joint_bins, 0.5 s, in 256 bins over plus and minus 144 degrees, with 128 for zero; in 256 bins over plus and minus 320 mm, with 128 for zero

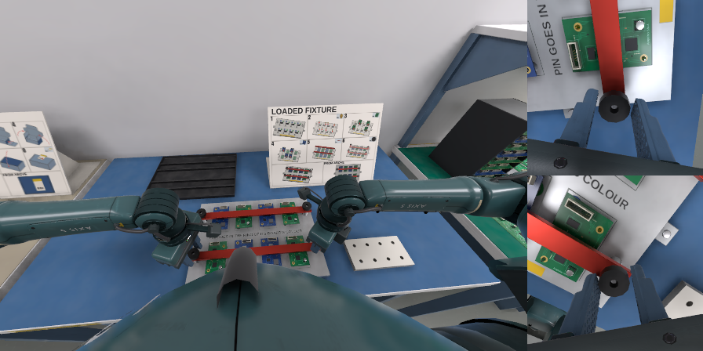R joints 67 55 -91 134 -113 85 -144, 298 -178 65, 0 0 -100, 70 -71 0, 32. L joints 72 50 -97 132 -112 83 154, 303 158 63, 0 -1 -100, -94 34 0, 35. Torso joints 457. Base. Camera 110 -8 537, 69 -7 -72, -10 -99 0

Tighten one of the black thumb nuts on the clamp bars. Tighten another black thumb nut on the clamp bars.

127 128 129 128 128 129 135 0 129 128 126 128 128 127 121 0 128 128 128 128
